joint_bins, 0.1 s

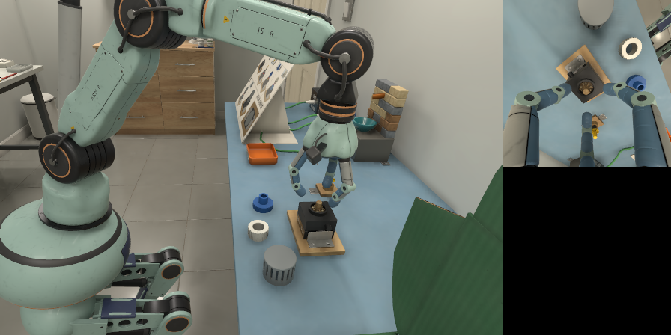R joints 40 20 70 9 80 -141, 446 -327 110, 0 0 -100, -17 99 0, 55, tips 0 -36 147, 31 18 147, -31 18 147. Torso joints 47. Base. Camera 148 -725 431, 31 81 -50, 94 -33 4

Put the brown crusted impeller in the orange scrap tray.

128 128 128 128 128 128 99 128 128 128 128 128 128 128 128 128 128 128 128 128
